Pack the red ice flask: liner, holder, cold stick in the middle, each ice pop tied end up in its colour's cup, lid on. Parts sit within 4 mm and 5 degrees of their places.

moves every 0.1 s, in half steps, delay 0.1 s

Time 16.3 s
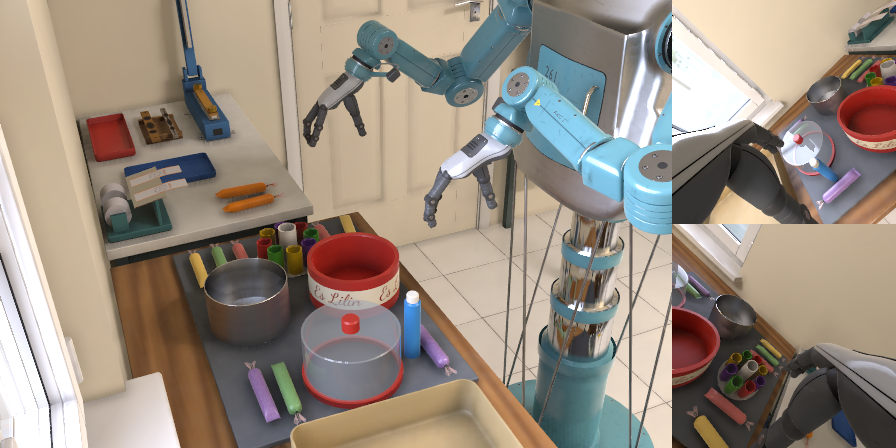C530 R490662621500600500406500466096t515488623i521606624m504606625e564650666 L543653521500600500594500534096t515512623i521394624m504394625e599615464

hold
B500496501
B500484503
B500469506
B500455509
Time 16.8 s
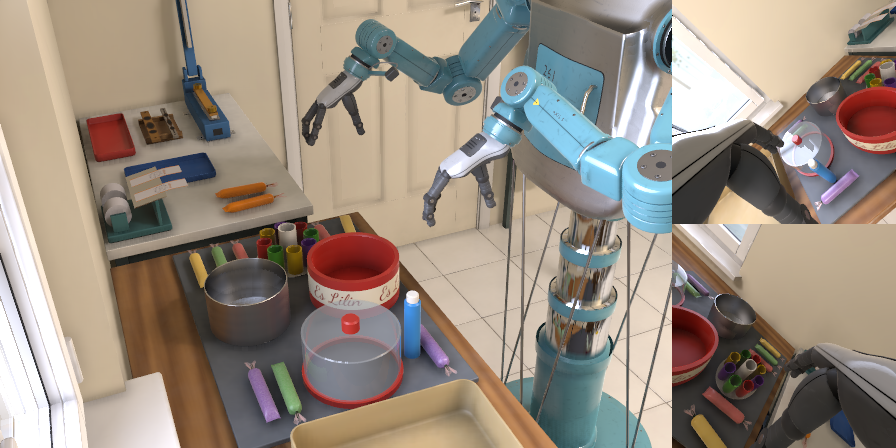C530 R489661624500600500406500465096t515488623i521606624m504606625e562650668 L542653523500600500594500535096t515512623i521394624m504394625e599615466

B500447511
B501443512
B501444512
B500451511
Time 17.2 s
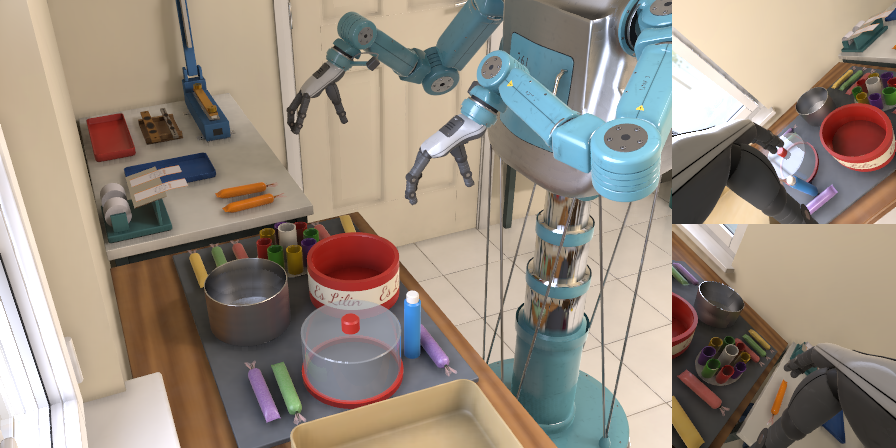C530 R480662640500600500407500463096t515488623i521606624m504606625e552650687 L537653541500600500593500537096t515512623i521394624m504394625e595615486

B500462509
B500475505
B500490502
hold
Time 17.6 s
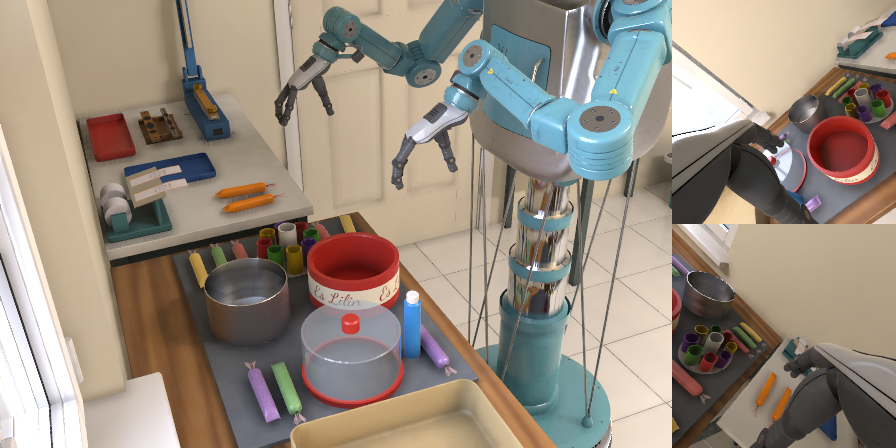C530 R472662653500600500408500460096t515488623i521606624m504606625e543650701 L531653556500600500592500540096t515512623i521394624m504394625e591615502

hold
hold
hold
hold
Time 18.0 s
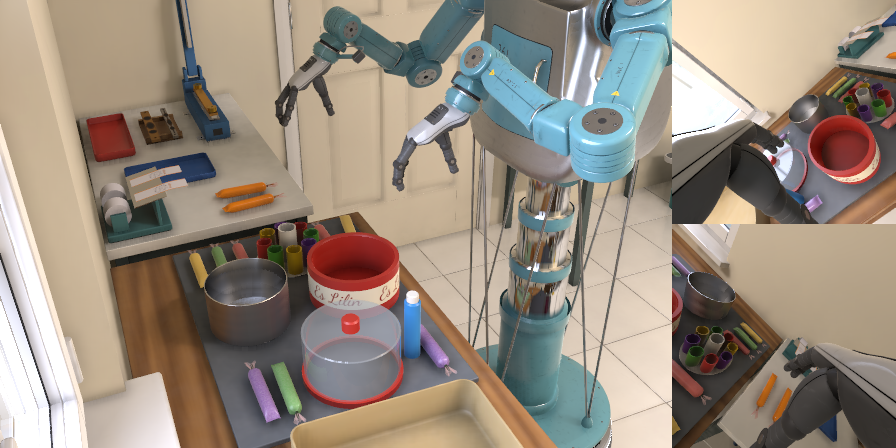C530 R473662652500600500408500460096t515488623i521606624m504606625e543650701 L532653555500600500592500540096t515512623i521394624m504394625e591615502

hold
hold
R496490487501496501500t500505501i500495501m500494500 L487488495499506501500t500495501i500505501m500506500
R491476473503490503500t500511501i500489501m500489500 L472474491496514501500t500489501i500511501m500511500
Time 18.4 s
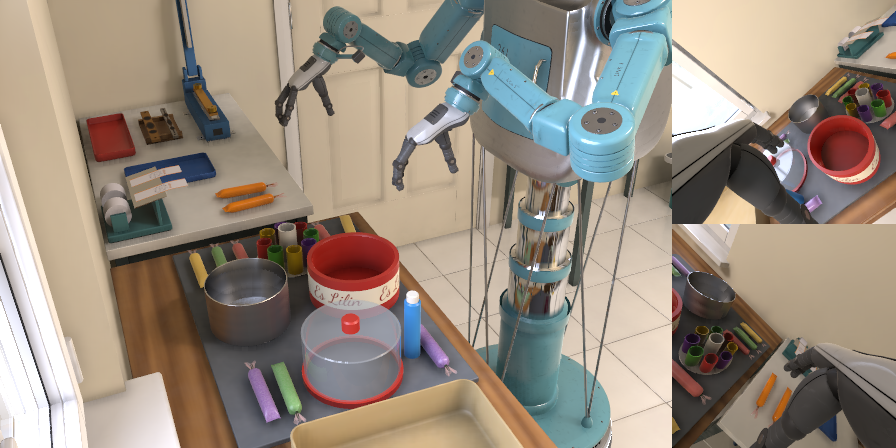C530 R473661652500600500408500460096t515488623i521606624m504606625e543650701 L532653555500600500592500539096t515512623i521394624m504394625e591615502

R482456451503480506500i500488501m500488500 L451458483493524501500i500512501m500512500
R477442434503474506500t500512500i500488500m500488500 L434444477491532503500t500488500i500512500m500512500
R474432423504470507500t500512500i500489500m500488500 L426434474491536503500t500488500i500511500m500512500
R473430421504468507500t500513500i500489500m500488500 L424432472491536503500t500487500i500511500m500512500
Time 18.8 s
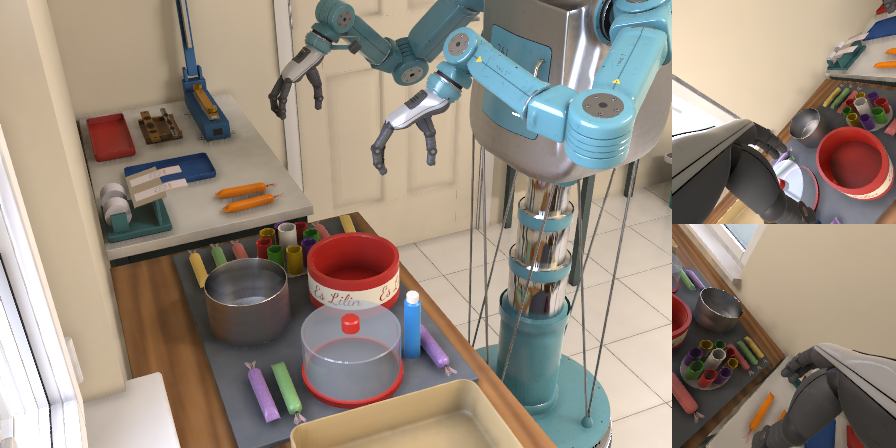C530 R468651641496600502415498447075t515501624i521591626m504592625e534646696 L520643551498600495598503521075t515499624i521409626m504408625e589610501

R474430423504468507500t500513500i500489500m500488500 L424432472490536504500t500487500i500511500m500512500
R474430423504470507500t500512500i500489500m500488500 L424432472490538504500t500488500i500512500m500512500
R473430421504470510500t500503500i500498500m500499500 L424432472490538504500t500497500i500502500m500501500
R473430421504470510500t501515498i500491499m500495499 L424432472490538504500t501485498i500509499m500505499e473458512
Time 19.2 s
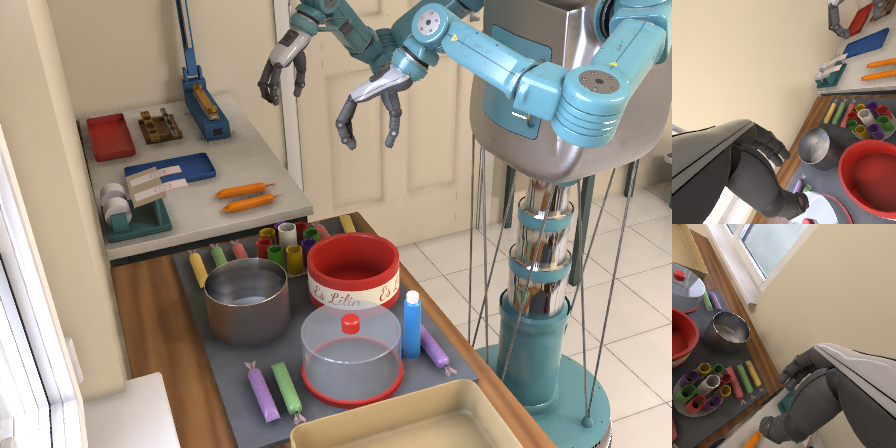C530 R463637625490599504430496429046t515516624i521577626m504577625e520637684 L504629545495599489600505494046t515484624i521423626m504423625e585601501

R474430423504470507500t500501500i500496500m500496500 L426434474490538504500t500499500i500503500m500504500e467456517
R474430423504468507500t500503500i500496500m500495500 L426432474487538504500t500497500m500505500
R474432423503468509500t500508499i500493499m500496500 L426434471487536504500t500492499i500507499m500504500
R474430423503470509500t500499500i500501500m500499500 L429436474490534504500t499501500i500499500m500501500
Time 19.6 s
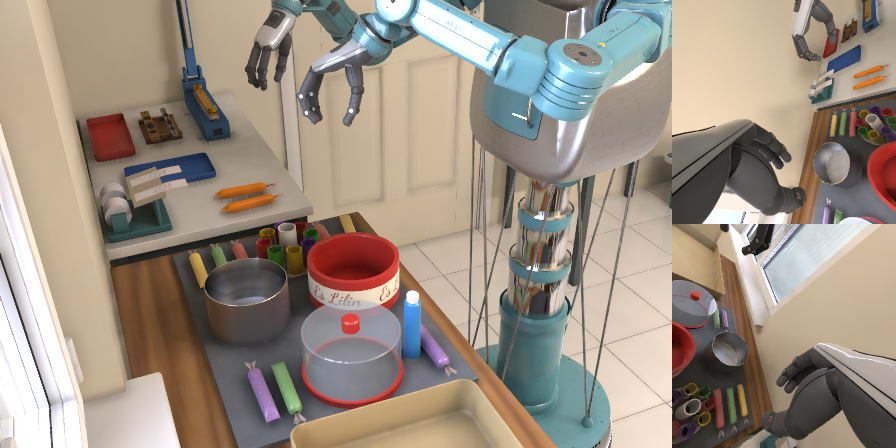C530 R457622608483598505448495415038t515521624i521573625m504574625e510624671 L488615539489598483594505467038t516479624i521427626m504426625e577592505

R475432424503470509500i500501500 L444450479493528504500i500499500
R475436427504472510500 L464466485494520503500m500499500
R480450444504478507500e490426463 L483484491
R487464463501486504500e493444481 L494496497
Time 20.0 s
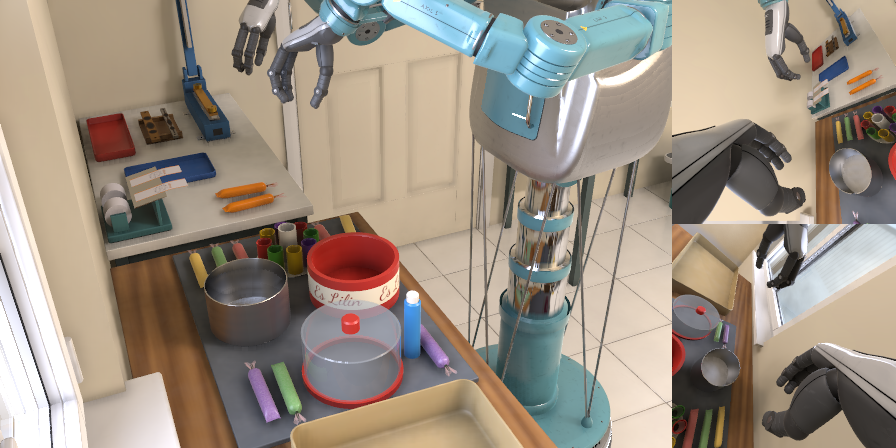C530 R451608593476597503468495406037t515521624i521573625m504573625e506607658 L478605535484597482587505451037t515479624i521427625m504427625e570585512

R493482484500492503500 L500500500499500501500
hold
hold
hold
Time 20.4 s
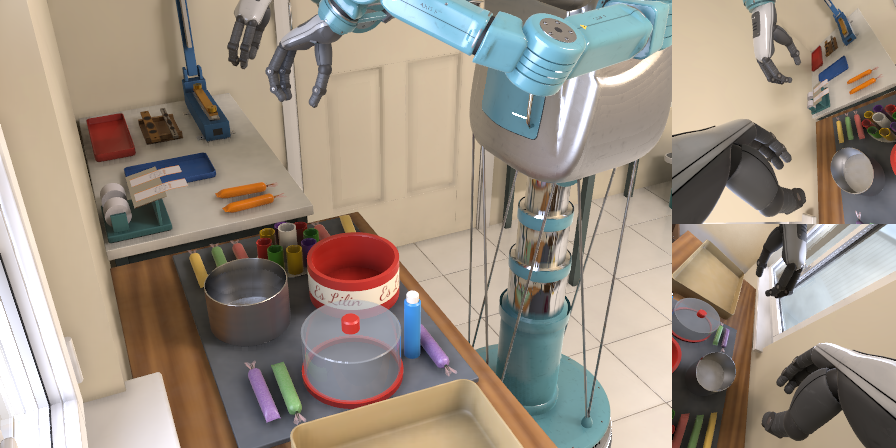C530 R450605589475597503473496404038t515520624i521573625m504573625e505599655 L477605535483597481587505450038t515480624i521427625m504426625e569585513

hold
L500502500
R500506500 L500506500
R499514499e499514499 L499514499e494520503
R497524500e497526497 L499522499e491536503
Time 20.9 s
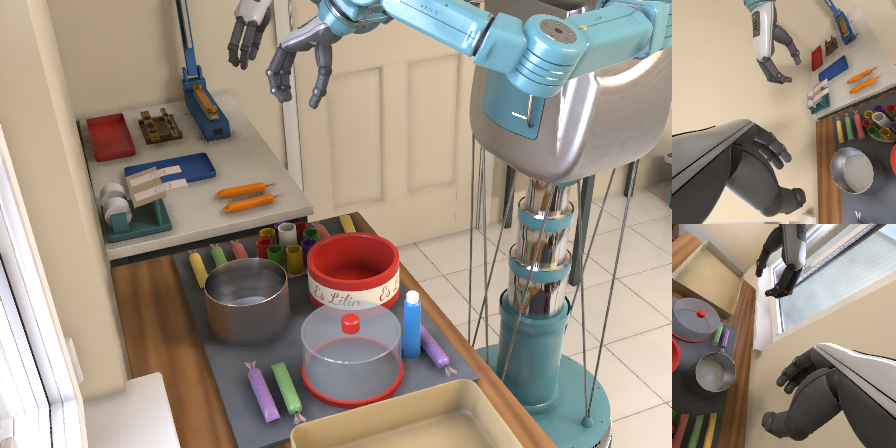C530 R450605589475597503473495404038t515520624i521573625m504573625e505600655 L477605535483597481587505450038t515480624i521427625m504426625e569585512

R497532500e496536496 L497532500e491546503
R499538499e496542498 L499538501e492550500
R500546500e494550500 L500546500e493556498
R500554500e494556503 L500552500e494560497
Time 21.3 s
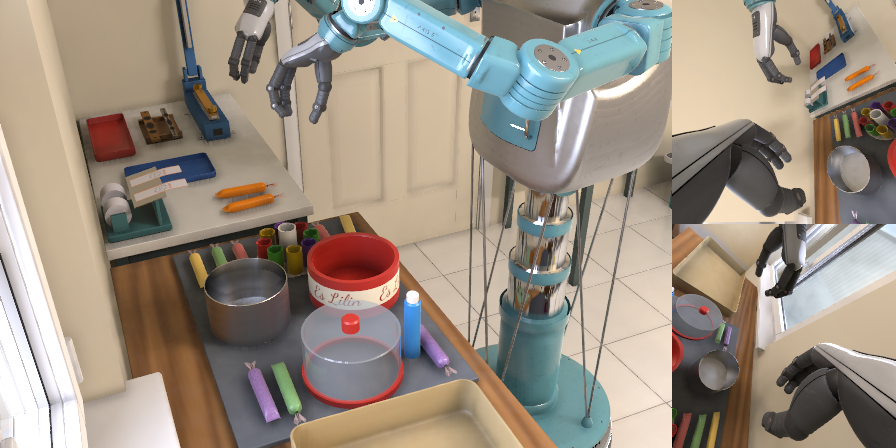C530 R450613589475597503472496404038t515520624i521573625m504573625e504607654 L477613535484597481587505450038t515480624i521427625m504426625e568594513

R500548500e493552501 L499548499e494556497
R500542500499500499500e493546498 L499542499e493550496
R500538500e493544498 L500540500e493548496
R500538500e492542500 L500538500501500499500e493546496
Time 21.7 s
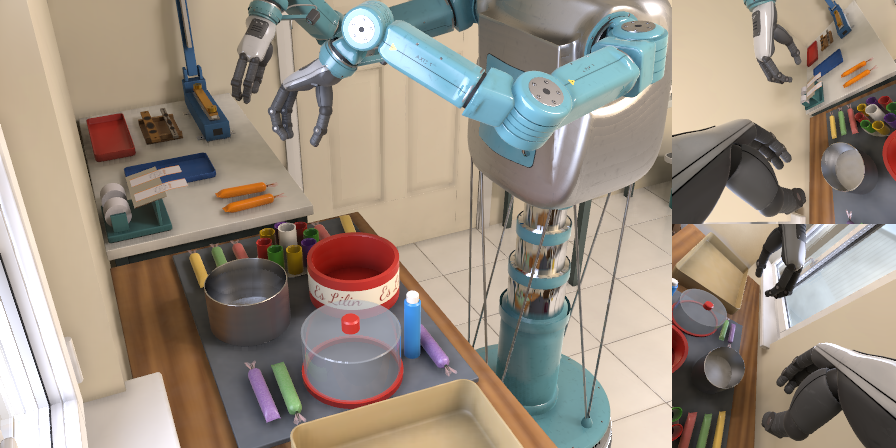C530 R450623589475597502472495404038t515520624i521573625m504573625e503618655 L477623535483597481587505450038t515480624i521427625m504426625e567606512

R500542500e492544500 L500542500e493548496
R500540500e492544500 L500540500e493546496
R500540500e493544498 L500540500e495546494
R500534500e492540497 L500534500e493542496
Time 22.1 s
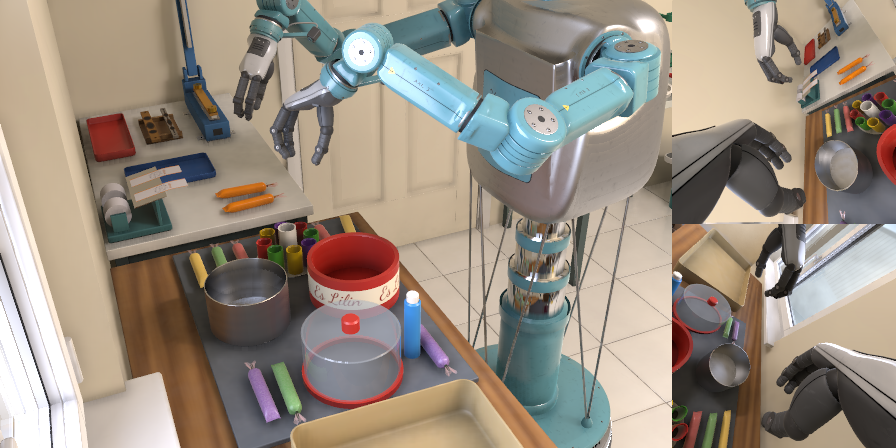C530 R450632589475597502472495404038t515520624i521573625m504573625e501628655 L477632535484597482587505450038t515480624i521427625m504426625e565616511

R499536499501500499500e490540498 L500536500e493542496
R499538499e490544498 L500538500e492546494
R500544500e489550500 L499544499e492550494
R500542500e490552501 L500542500e492550494
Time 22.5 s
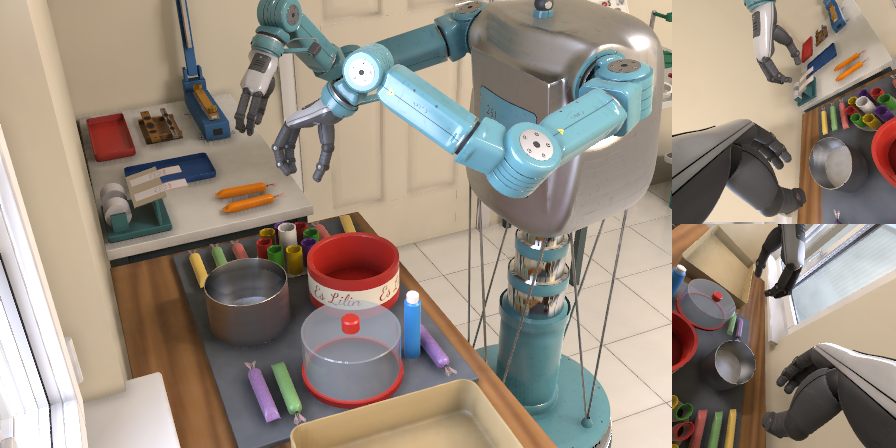C530 R449640589476597503472496404038t515520624i521573625m504573625e500637655 L477640535484597482587505450038t515480624i521427625m504426625e564626509

R500544500e490552501 L500544500e492552494
R500542500e489550500 L500542500e492550494
R499540501e489548500 L500540500e490548493
R499540501e489548500 L500540500e490548493
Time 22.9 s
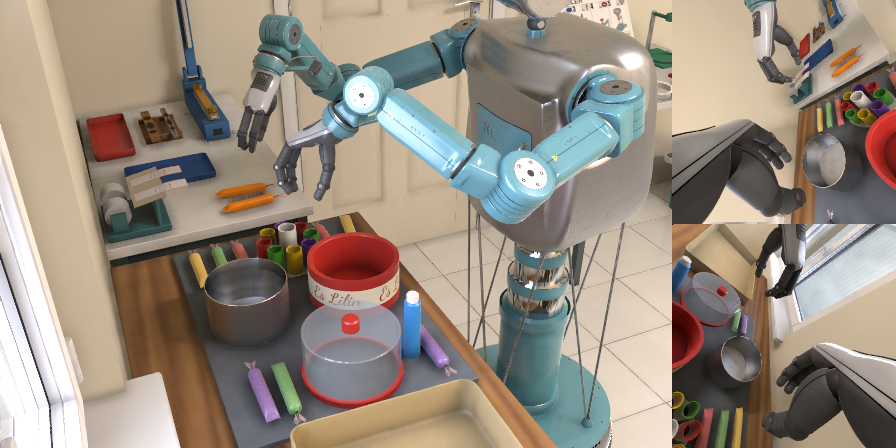C530 R449649589476597503472496404038t515520624i521573625m504573625e497648655 L477649535484597482587505450038t515480624i521427625m504426625e562637508

R500540500e489548500 L500540500e490548493
R500542500e489550500 L500542500e490550493
R500542500e489550500 L499542499e490550493
R500540500e489548500 L500542500e490550493
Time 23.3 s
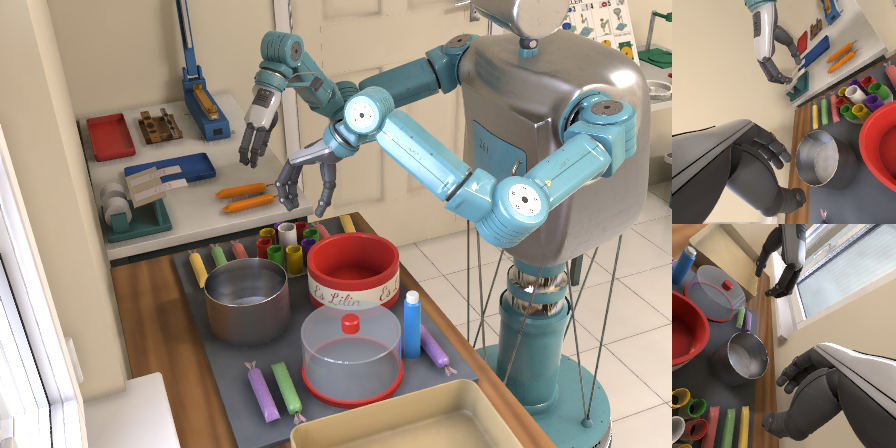C530 R449658589476597503472496404038t515520624i521573625m504573625e495658655 L477657535484597482587505451038t515480624i521427625m504426625e561647506

R500538500e487546498 L500538500e489548494
R500540500e486548500 L500538500e487548493
R500544500e486552500 L500544500e489552491
R500542500e486550500 L501544501e489552491
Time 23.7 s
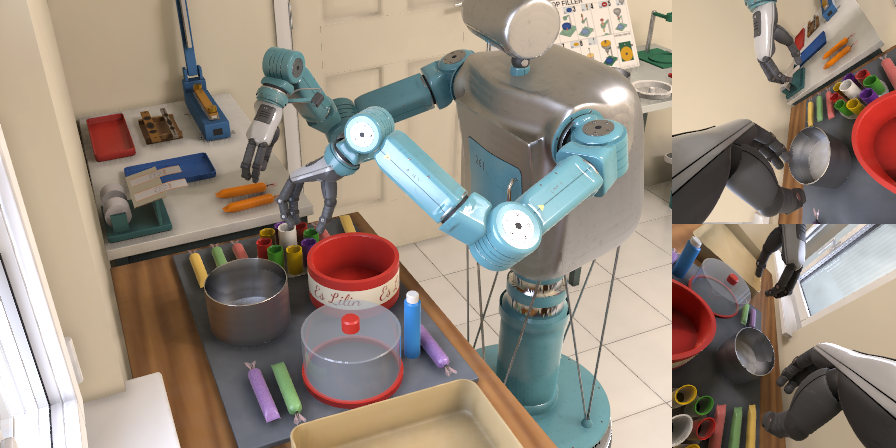C530 R449666589476597503472496404038t515520624i521573625m504573625e492668654 L477666535484597482587505450038t515480624i521427625m504426625e558658505

R501538499e486548500 L501540501e487550493
R503534500e483544499 L501534501e486548494
R501530501500500500500e482542498 L500528500e483544494
R500520500e487530498 L500518500e486532497
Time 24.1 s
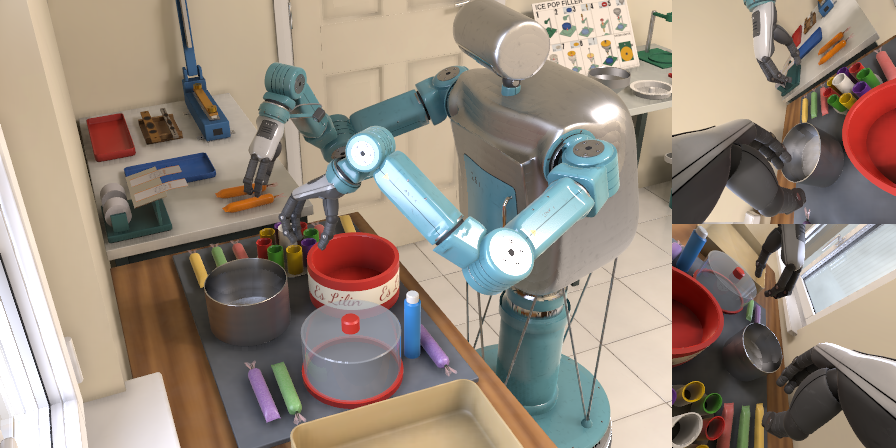C530 R450674589476597503472496404038t515520624i521573625m504573625e489678654 L477674535484597482587505451038t515480624i521427625m504426625e556668503

R500508500499500501500e493514501 L501508501499500501500e493518498
Le499506501
L503502500
R500504500
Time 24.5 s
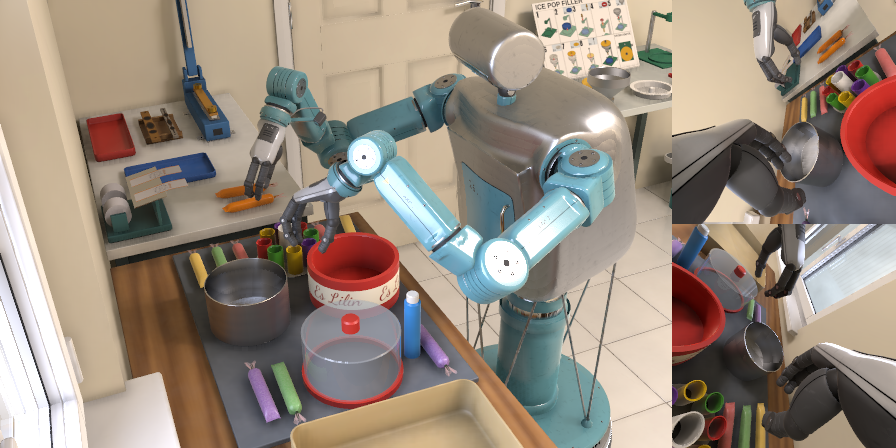C530 R450675589475597502472495404038t515520624i521573625m504573625e487682654 L477675535483597481587505451038t515480624i521427625m504426625e554673502

hold
hold
R495512486501494501500t500501500i500499500m500499500 L486512497499508499500t500499500i500502500m500501500
R488526464503486503500t500506500i500493500m500493500 L469524491497516500500t500493500i500507500m500507500
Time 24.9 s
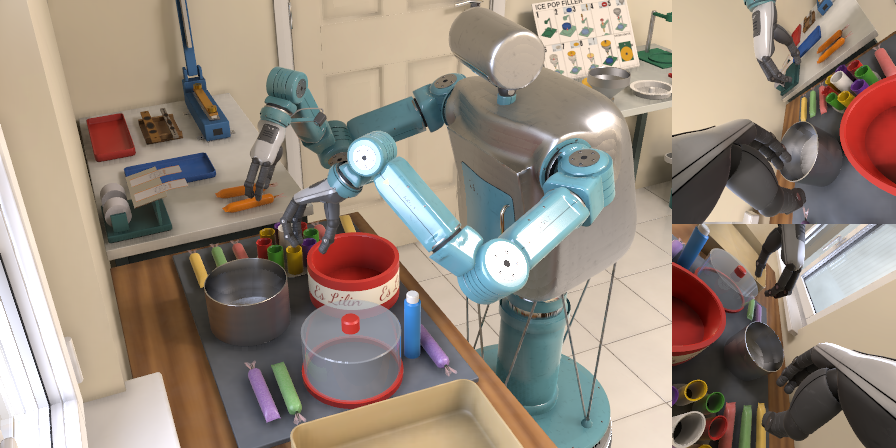C530 R450676589475597502473495404038t515520624i521573625m504573625e487682654 L477676535483597481586505450038t515480624i521427625m504426625e554673502

R478542438505476506500t500508500i500492500m500492500 L448542483493524501500t500492500i500508500m500508500
R473552421505470509500t500509499i500494499m500497499e504490466 L433554475490532504500t501491499i500505499m500503499
R469560411504466510500t500499500i500499500m500499500e503482462 L424560472490538504500t501500500i500502500m500501500
R469558414504466510500t500502500i500497500m500496500 L427558472490538504500t500498500i500504500m500504500
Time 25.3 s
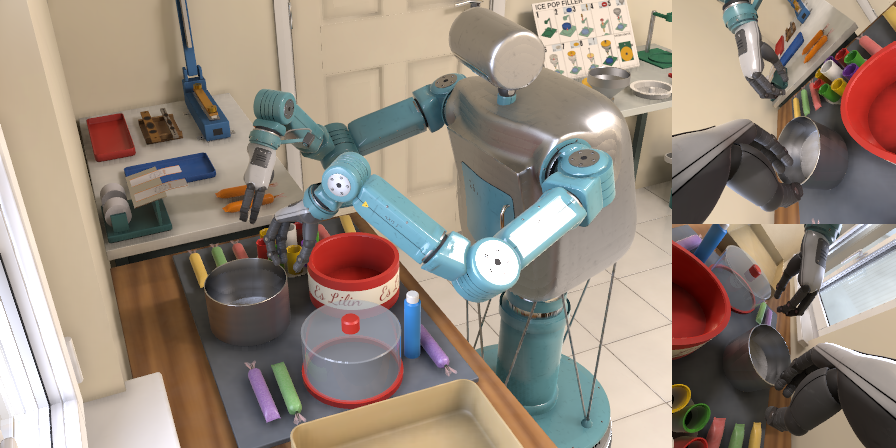C530 R446683578471596501488498401024t515527624i521566625m504566625e488681649 L468683532480596480577503437024t515473624i521434625m504433625e552674505

R475546433504472507500t500501501m500496501 L441546478491530503500t500499501i500503501m500504501
R486532453503480506500m500496500 L459532486494520503500i500503500m500504500
R494516476t500503500i500498500 L480514494t500498500m500501500
R497506491499496501500t501511497i500492498m500496498 Lt501486496i500510497m500505498
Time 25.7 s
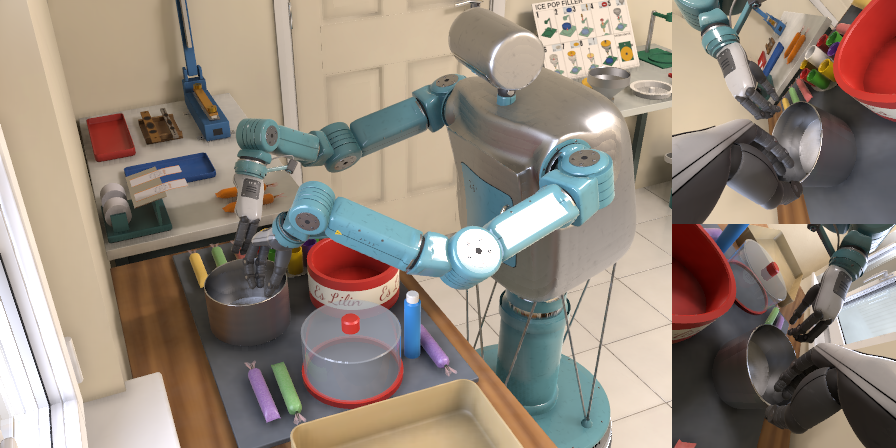C530 R440693563466594498509501400019t516529624i521563625m504563625e490677640 L454693527473594480561500421019t515471624i521437626m504436625e546672512

Rt500502500i500499500m500499500 L500500500499500501500t500498500i501500500m500501500
Rt500506498i500496499m500498499 Lt500494498i500504499m500502499
Rt501512497i499493498m500496499 Lt499505502i500495501m500499501
R499512501t499497501i500503501m500501501 L499512499
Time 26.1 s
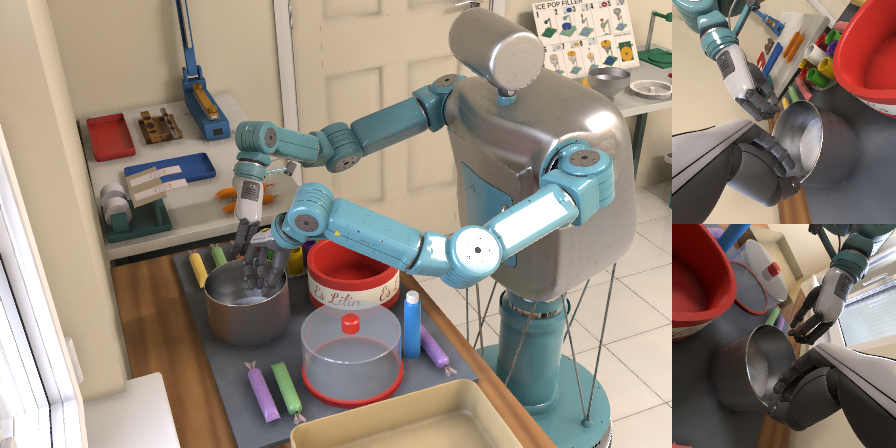C530 R440693562466594497510500400010t516535623i521559624m504561624e490677639 L454693527473594479561500420010t516465623i521441625m504439624e545672513

R499532501 L499532499m500499501
R497542500 L499544499
R497538500 L500540500
R499526501m500501500 L500526500
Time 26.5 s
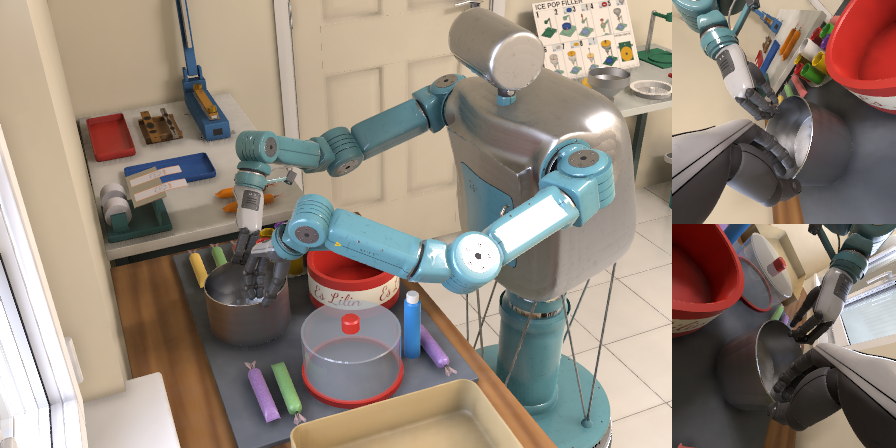C530 R440700562466594497509500400015t515532624i521562625m504562626e490680640 L454700527473594479561500421015t515468625i521438625m504438625e546675513

L500512500
hold
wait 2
Rt500505500i500494500m500495500 Lt500494500i500504500m500505500
hold
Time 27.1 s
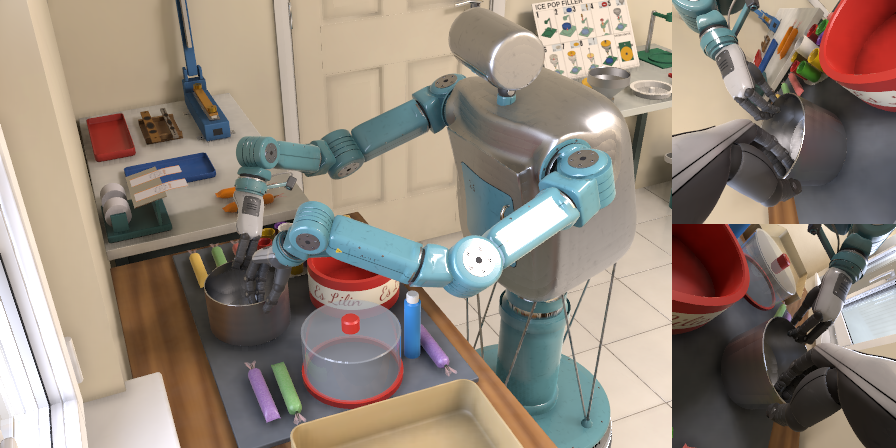C530 R440702563466594497509500400016t515531624i521562626m504562625e491682640 L454702527473594479561500421016t515468625i521438625m504438625e547677513

Rt500505500i500494500m500494500 Lt500494500i500504500m500505500
Rt500505500i500494500m500494500 Lt500494500i500504500m500506500
Rt500504500i500494500m500494500 Lt500495500i500504500m500505500
Rt500505500i500494499m500499499 Lt500495499i500504500m500501499
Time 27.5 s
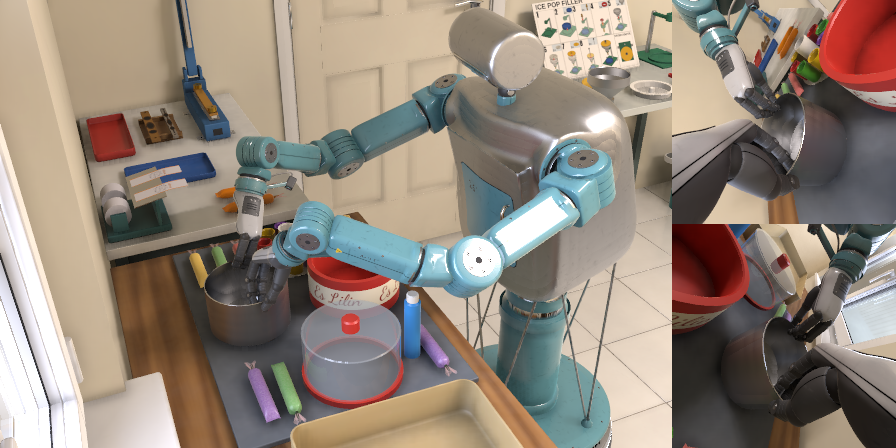C530 R440702563466594497509500400006t515536624i521556626m504557626e491682640 L454702527473594479561500421005t515463625i521442625m504443626e547677513

R500502500t500501500i500497499m500498499 Lt500500499i500505500m500500499
Rt502515494i499490495m500494496 Li500505500
Rt504527487i498483492m501489495 Lt501491497i500503498m500505498
Ri498483492 Lt503476491i499511494m500509496
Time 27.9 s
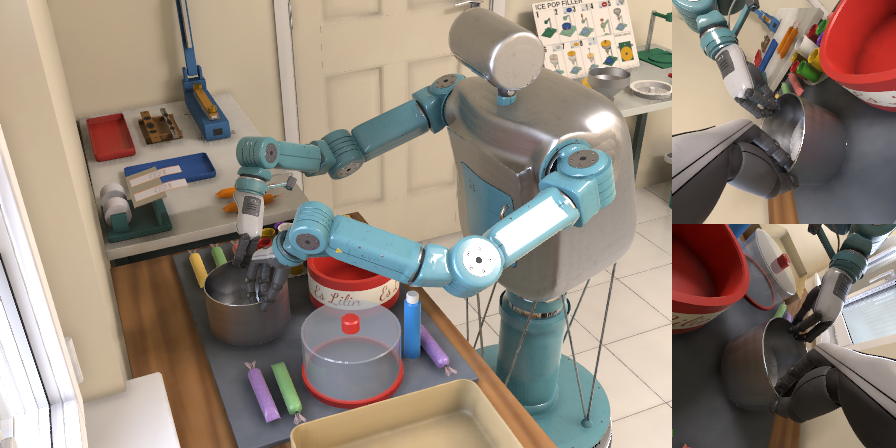C530 R440702563466594497509500400000t515538625i521552625m504555626e491682640 L454702527473594479561500421002t515462624i521446626m504443626e547677513

Lt505464482i498519489m501513493
Lt506462479i498521488m501514493
R500490500t503526488 L500490500i498521489
R500472500 L500472500t506464480
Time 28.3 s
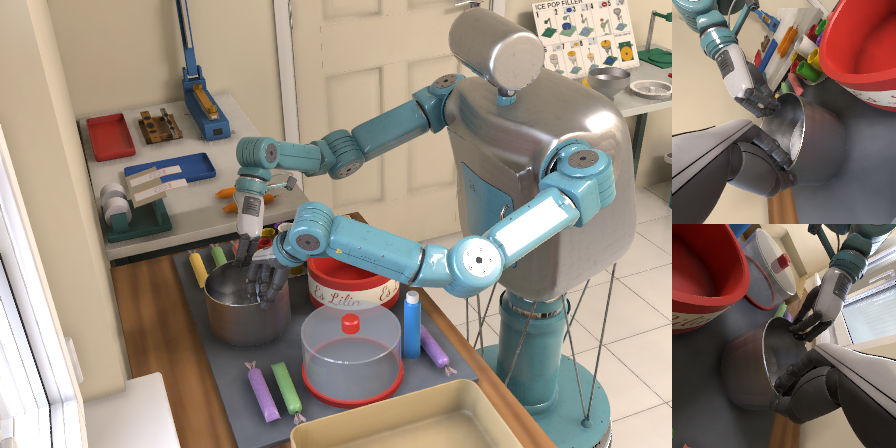C530 R440702563466594497509500400000t515539624i523551625m505554625e491682640 L454702527473594479561500420000t514458624i521448624m505444625e547677513

R507446502 L506444503
R517420506 L515420508m500515492
R528406509t504529486i496482491m499489495 L527408511
R538408514t505533483i496480489m500488494 L538410514
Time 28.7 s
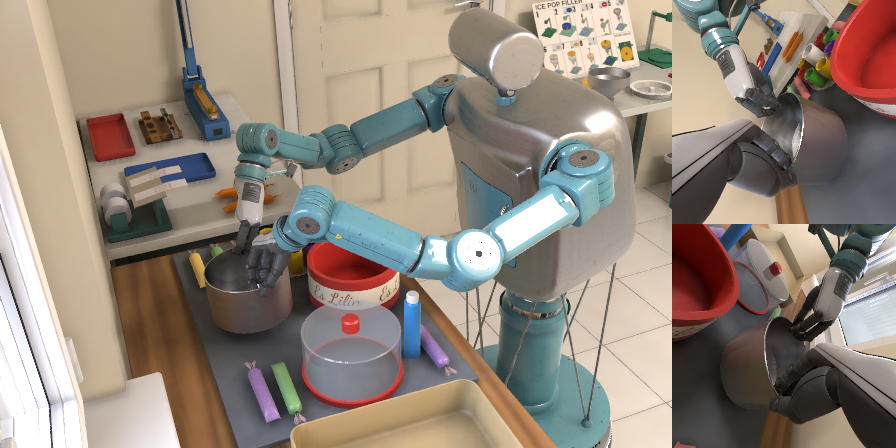C530 R441692563466594497509500400000t515539624i523551625m505554625e490677640 L455692527473594479561500420000t514458624i521447624m505444626e546673512

R552424520t505536480i496478488m500487493 L552424520499500499500
R566446526500502500500t506536480e486490538 L566446526
R581466531e481494559 L580468532
R592484537500500500500e487506556 L592484537e541520459
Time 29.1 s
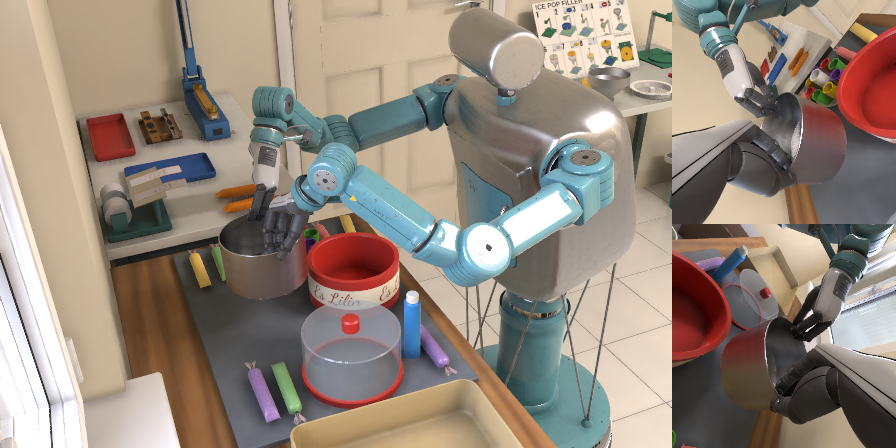C530 R452676567466594497509500400000t514540624i521550625m504554625e488673643 L466676531473594479561499420000t514458624i521447624m506444625e549669508

R599494538e495520541 L599492538
R602496538e499522528 L602494538
R601498540 L602498538
R599502538e496506525 L601504540
